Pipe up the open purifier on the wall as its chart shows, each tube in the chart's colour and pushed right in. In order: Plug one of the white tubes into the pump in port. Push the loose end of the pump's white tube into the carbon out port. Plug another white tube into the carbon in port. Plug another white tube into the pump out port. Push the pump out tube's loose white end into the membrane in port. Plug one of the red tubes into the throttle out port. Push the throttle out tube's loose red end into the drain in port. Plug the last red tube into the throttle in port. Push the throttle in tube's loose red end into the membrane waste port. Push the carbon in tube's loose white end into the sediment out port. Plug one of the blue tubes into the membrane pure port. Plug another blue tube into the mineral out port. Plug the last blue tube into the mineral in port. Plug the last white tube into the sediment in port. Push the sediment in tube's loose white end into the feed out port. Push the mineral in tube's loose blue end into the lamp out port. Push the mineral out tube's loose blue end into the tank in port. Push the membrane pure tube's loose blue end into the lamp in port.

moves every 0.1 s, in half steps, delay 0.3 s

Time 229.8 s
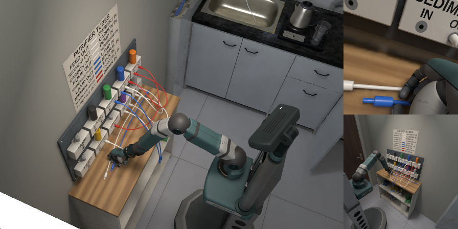C553 R445927477476593471422499563005t517532606i518561608m507543574e528805466

hold
Ri500496500
Ri500501500
Rt500501500i500501500
Rt500501500
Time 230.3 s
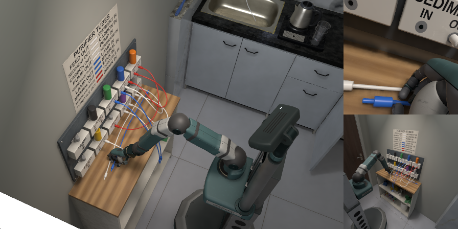C553 R445927477475593472422499563001t517535606i518559608m507543574e528805466

Rt500502500
Rt500502500
Rt500503500
Rt500503500
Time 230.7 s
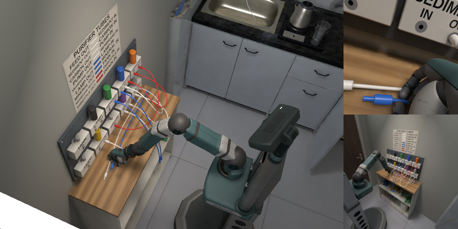C553 R445927477475593472422499563000t518538606i518560608m507543574e528805466

Rt500503500
Rt500503500
Rt500503500
Rt500504500
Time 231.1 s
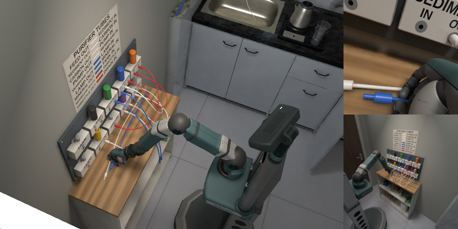C553 R445927477475593472422499563000t518540607i518560608m507543574e528805466

hold
Rt500505499
Rt500502498i500497499
Rt501507495i501492496m500501498
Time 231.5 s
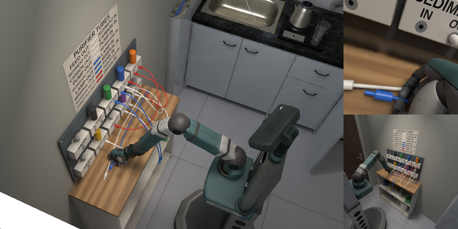C553 R445927477475593472422499563000t518542607i518561608m507543574e528805466

Rt502511492i502488494m500500497
Rt502513491i503487493m500500497
R502504499m500500497
R502488496i502488494m500500497
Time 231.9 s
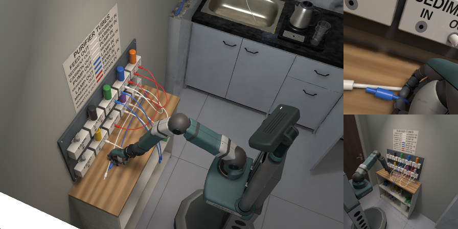C553 R445927477475593472422499563000t518543607i518560608m507543574e528805466

R498470494m500500497
R499458496t499510493i499490495m500500497
R500458497t499507495i499494497m500500497
R499474498t499505497i499495498m500500497
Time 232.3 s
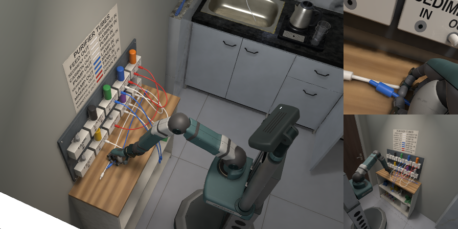C553 R445926477476593471422499563000t520544606i521559607m507544570e528805466

R499490498m500500497
Ri501495498
Rt500506496m500501498
R499492496500498500500t500507495i501494497
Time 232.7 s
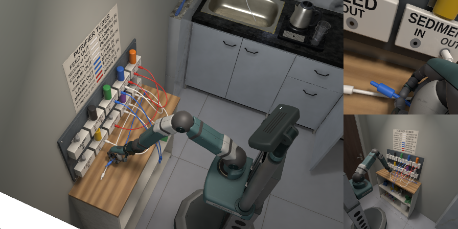C553 R445918476476593471422500563000t518543607i518559607m507543566e532799465

R489452476499498506500i501493497m500501499
R481408454497498512500t501508495
R477384442496496514500
R477382442496496514500
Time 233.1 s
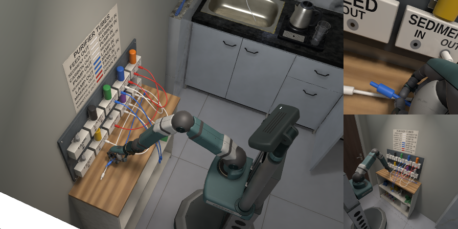C553 R445918476476593471422500563000t518543607i518559607m507544563e532799465

R474384441494496515500
R473384440493496513500
R475384439493496513500
R476384440493496513500
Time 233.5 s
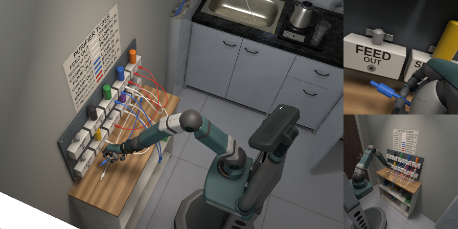C553 R440895465468589468421494561000t518543607i518559607m507545563e541788458

R476384440493496513500
R476384440493496513500
R476384440491496515500
R476384443491496515500t501509494i502492496
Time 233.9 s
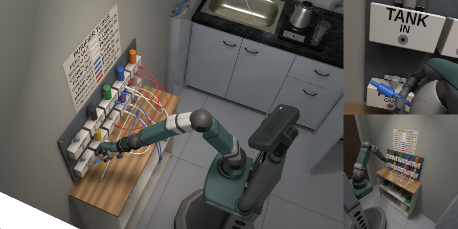C553 R434870453460584462420489559000t518543607i518559607m507545563e551779453

R478382446490496513500
R483378452489498511500t501511493i502490495
R491374466487502510500t501512492i502489494
R498372481486504508500t501514490i502487493
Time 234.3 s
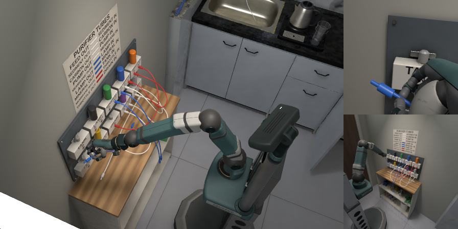C553 R429845440453577456420484557000t518543607i518559607m507545563e558775450

R508372501484508505500t502515489i502486492
R519374521481512502500t501517488i501484491
R530382545480518498500
R541392562481520495500
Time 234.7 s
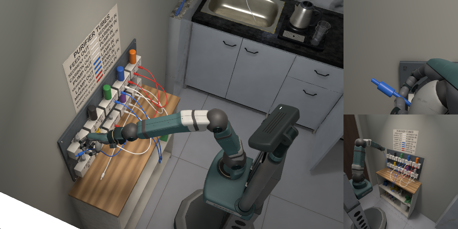C553 R426818433448569450421484560000t519544606i520559607m507545563e564771448

R550402573479522493500t501513491i501488493
R558414574480524490500t501510493i501491495m500501499
R569436562478524485500t501512492i502489494
R580458549478522479500t502514490i503487493
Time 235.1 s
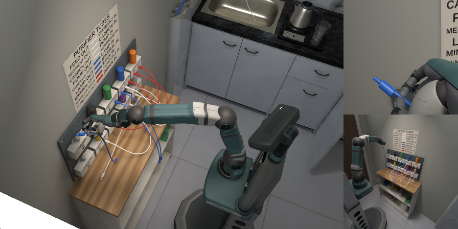C553 R432792441442562447429494570000t519544606i519558607m507545563e573768450

R586480534480520475500t502515489i503486492
R589500522481518472500t502517488i503484491
R590516514481518469500
R590524508482516468500
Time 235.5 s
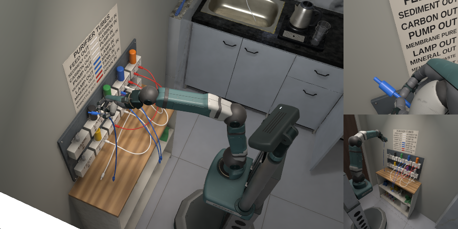C553 R447778454439560448443513581000t518544606i518559607m507546562e583766451

R590532508484516470500
R590544511484518470500
R585558517483522472500
R580574524485524474500
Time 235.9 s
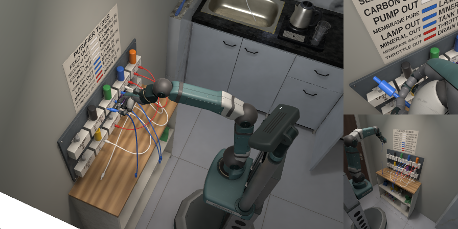C553 R466780457445564447459535584000t519544606i520559607m507546562e593764450

R570592534487526477500
R557606544488526481500m500499501
R544616549490526487500
R532620554493526491500
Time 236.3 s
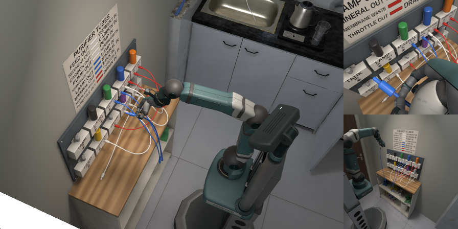C553 R484791460449568447482551584000t519544606i520559607m507546562e605764449

R519620559495524494500
R506618566495524497500
R490608569495522497500
R473596569496520495500
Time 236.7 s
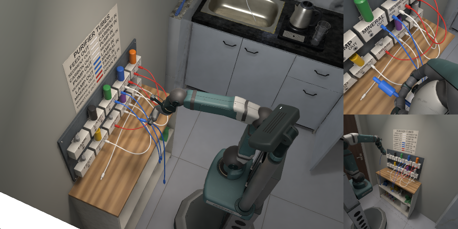C553 R494815469446569453503558581000t519544606i520559607m507545563e610765447

R454580571498516497500
R439566571499512498500
R429552568500508500500
R419542566501506502500
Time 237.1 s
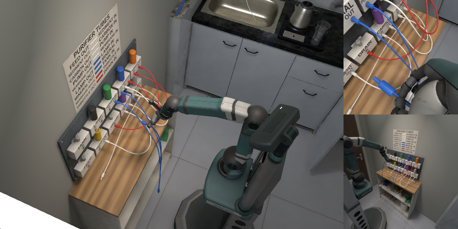C553 R491839483441569459518561577000t519544606i520559607m507545563e600764449

R415538564501504502500
R416534561501504502500
R426524551
R435514541
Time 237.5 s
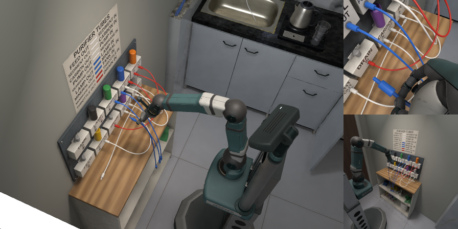C553 R476851496439570463524561575000t519544606i520559607m507545563e580767458

R442506530
R452502523
R471500512
Rt502515489i502486492
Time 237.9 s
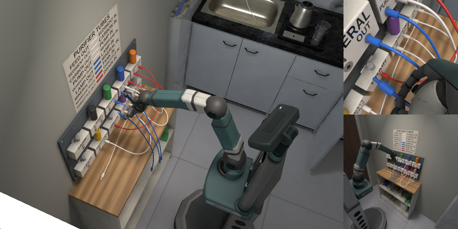C553 R460857507438570464525561575000t519544606i520559607m507545563e563774467

Rt502517488i502484491
hold
hold
hold
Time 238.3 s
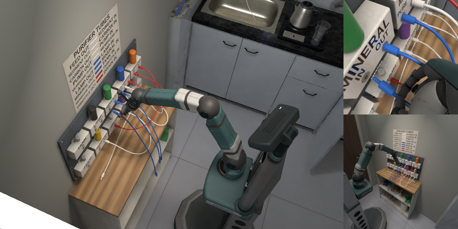C553 R453858510438570464525561575000t518544606i519559607m507545563e558777469

hold
hold
R496490498
R492480496
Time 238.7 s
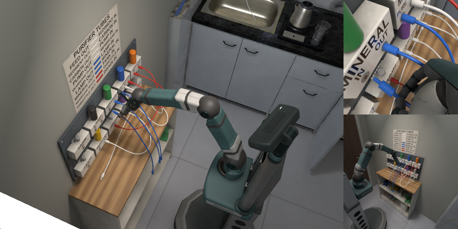C553 R454858510438569464525561575000t518544607i519559607m507545563e558777469

hold
R496494498t502515489i503486492
Rt501511492i502489494m500501499
Rt501508495i502493497
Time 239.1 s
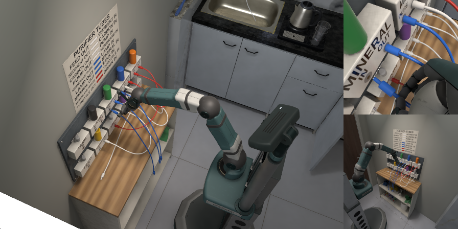C553 R453856510438569464525561575000t518544607i519559607m507545563e558777469

hold
hold
hold
Ri500492496
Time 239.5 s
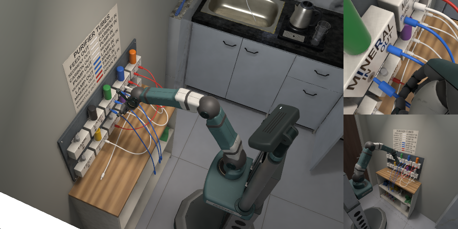C553 R452855509438569464524561575000t518544607i518559607m507545562e558777469

hold
hold
hold
R501500502
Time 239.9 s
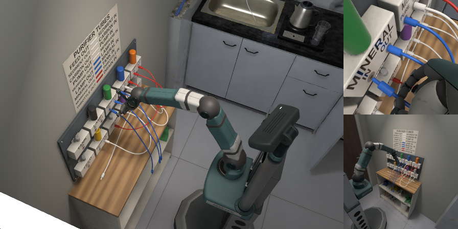C553 R452855509438569464524561575000t519544607i519559608m507546562e558777469

R500502503
R498504504
R495504507m500499501
R492500506
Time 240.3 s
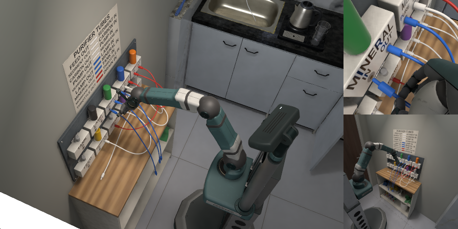C553 R452855509438569464524561575000t518544607i518559608m507546562e558777469

R492498506
R496496508
R500496510
R500496510
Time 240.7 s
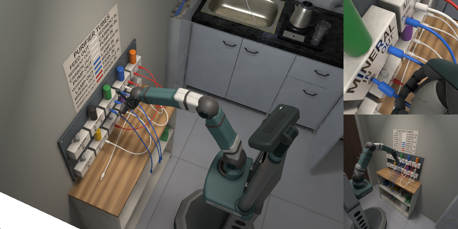C553 R451856510438569464525561575000t518544607i518559608m507545563e557778470

R495498507t501510494i502491496
R492500503t501512492i502489494
Rt502513491i503488493
Rt502515489i503486492
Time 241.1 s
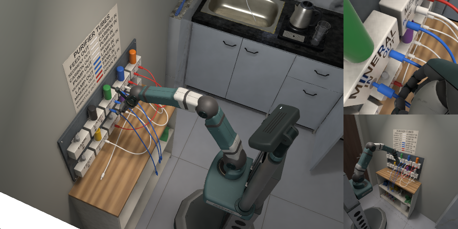C553 R451855512438570464525561575000t518544607i518559608m507545563e556779470

Rt502516488i503485491
Rt501517487i501484490
R497500502i503484491
hold
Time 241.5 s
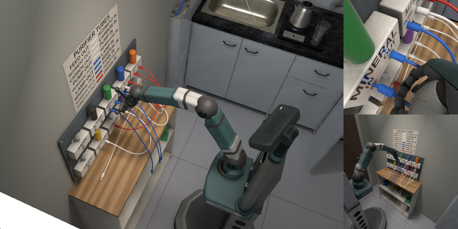C553 R451855512438570464525561575000t520544607i521558607m507545563e556779471

Rt502517488
R494500502t502516488i503485491
R491500505
R488500504t502516489i503485492
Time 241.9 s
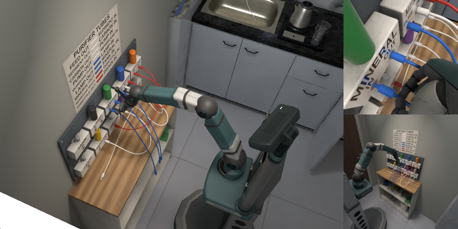C553 R450855512438570464525561575000t518544606i519559607m507545563e556779471

R487500506
R488500504
R487500506t502515489
R482502506i503486492
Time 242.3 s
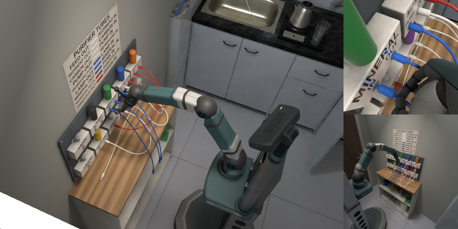C553 R450855513438570464525561575000t518544606i518559607m507545563e555780471

R479502506
R479502506
R478500507
R478502507
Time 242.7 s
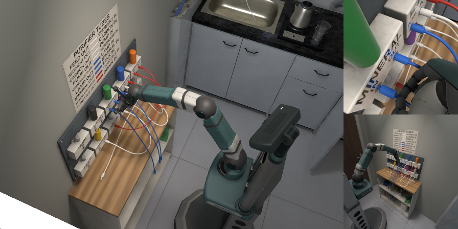C553 R449855513438570464525561575000t518544606i518559607m507545563e554780472

R478500507t502515490
R478502507
hold
hold
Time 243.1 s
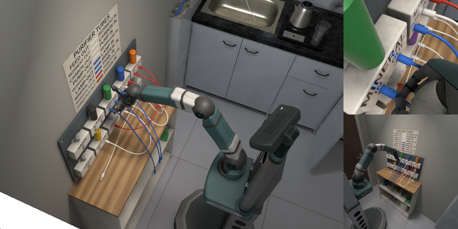C553 R447855514438569464525561575000t518544606i518558607m507545563e552782472

hold
hold
hold
hold
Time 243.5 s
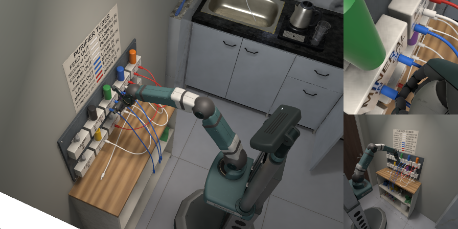C553 R447855514437569464525561575000t518544606i518558607m507545563e552782472

hold
hold
hold
hold
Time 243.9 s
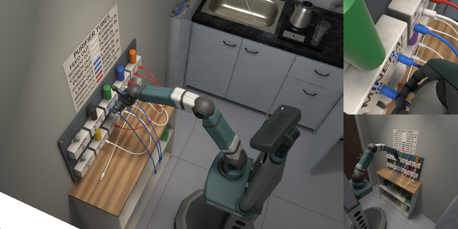C553 R447855514437569464525561575000t518544606i518558607m507545563e552782472

hold
hold
hold
hold
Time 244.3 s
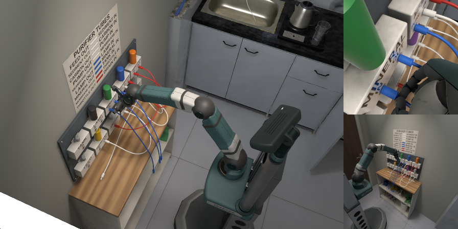C553 R447855514437569464525561575000t518544606i518558607m507545563e552782472

hold
hold
hold
hold
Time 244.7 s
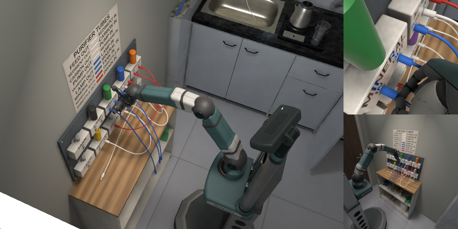C553 R447855514437569464525561575000t518544606i518558607m507545563e552782472

R485502504
R494500502t501510493i502489495m500500502
R500498503t500499498i501497499m500499506
R505494503500500500500t499490500i499502501m500499510
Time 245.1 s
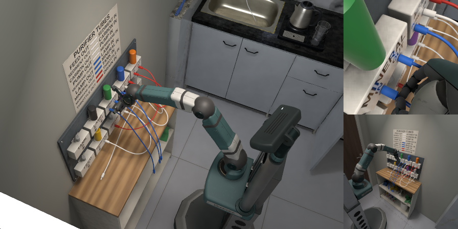C553 R447855514437569464525561575000t518544606i518558607m507545563e552782472

R513482507500502500500t499489500i499504501
R524470504t500491500i500503500
R550462476502494499500t500496500i500502500m499500502
R568460444504486499500m499500502
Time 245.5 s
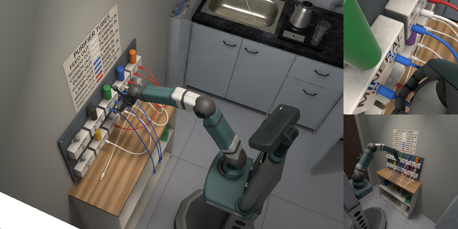C553 R448854514437569465525561575000t518540606i518559607m507544568e554780472

R563474418510472500500
R542494408514460502500i500499500m500500501
R513518416518454504500
R489534427522452506500
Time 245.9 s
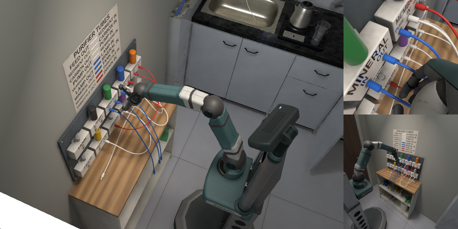C553 R458847509438570463522560577005t518533606i518561608m506543574e564773467

R471542434523452507500
R463546437523452507500
R462550438525452509500
R463554440526454510500
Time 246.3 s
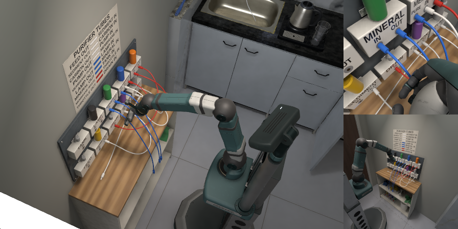C553 R463850492449574455494549587004t517533606i518561608m506543574e572769460

R460562440527454512500
R457572442527456512500
R455584449526460510500
R455594456523466510500
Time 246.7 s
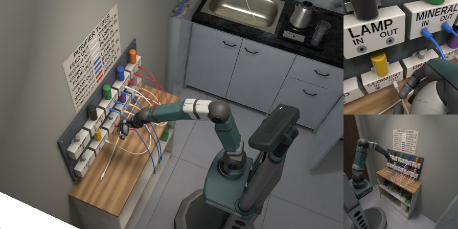C553 R455861479461580454460531586004t518533606i518561608m506543574e566771459

R457600468517474509500
R460602481513482507500
R463604491508490507500
R464606500505494506500
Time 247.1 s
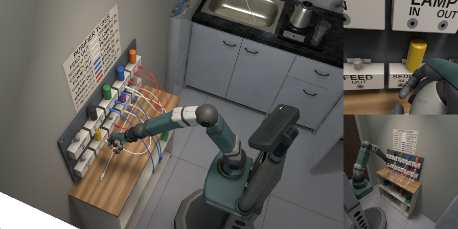C553 R447879468469586459434511574004t518533606i518561608m506543574e553778458

R466608502504496505500
R467600503504496505500
R480562503502498503500
R494522502
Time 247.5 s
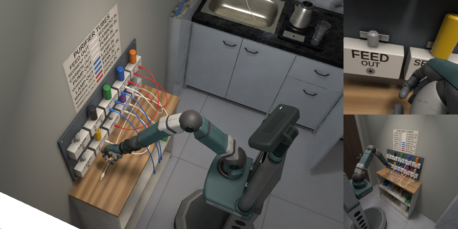C553 R439901465469587462426503567004t518533606i518561608m506543574e538791459

hold
hold
hold
hold
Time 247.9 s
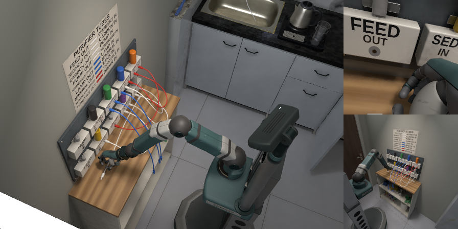C553 R434914466468587464425500566004t518533606i518561608m506543574e529802460

R497528492500498500500i500501500
R493554485502496499500
R493556488
R496542495
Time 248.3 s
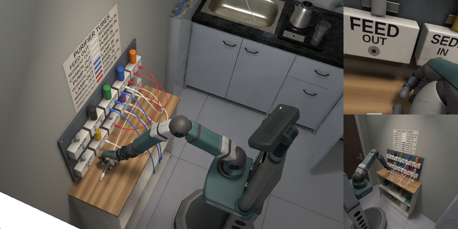C553 R434914466468587463425500566004t518533606i518561608m506543574e529802460

R500526500
R500516500
hold
hold
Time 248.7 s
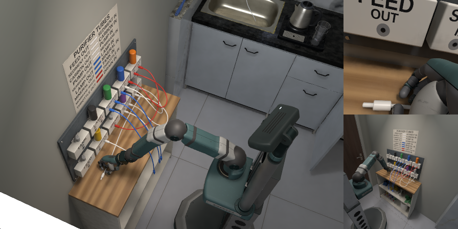C553 R433925463469588463424500564005t518533606i518562608m506543574e525809460

Rt500504501i500495501
hold
Ri500495500
Rt500502500i501494500
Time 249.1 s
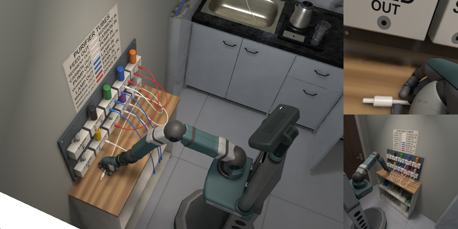C553 R433927463469588463424500564005t518533606i518562607m506543574e524811460

hold
Rt500502500i501495500
Ri501494499
Rt499503499
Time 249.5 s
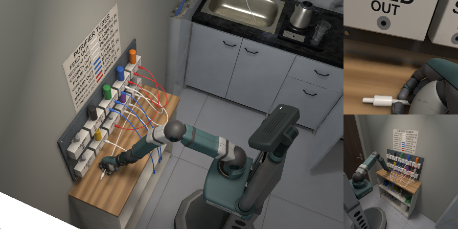C553 R433927463469588463424500564000t518536607i519557608m506543574e524811460

Rt499502498i500496497
Rt500508495i501491494m500500497
Rt500513492i502487491
Rt501514492i503486491m500500497
